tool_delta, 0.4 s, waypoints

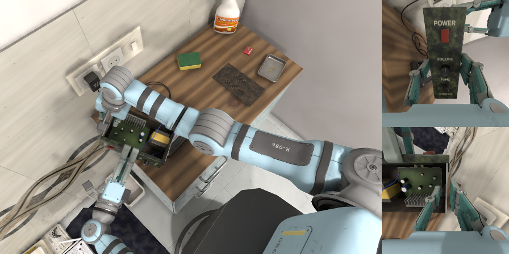R -212 731 332, -30 95 3, -92 -29 27, 20. L -160 783 237, 27 6 96, 32 -95 -3, 65. Camera 952, 4 92 39, 100 -4 0

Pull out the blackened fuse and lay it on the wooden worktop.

R503494465500501503508 L499503499498501500491
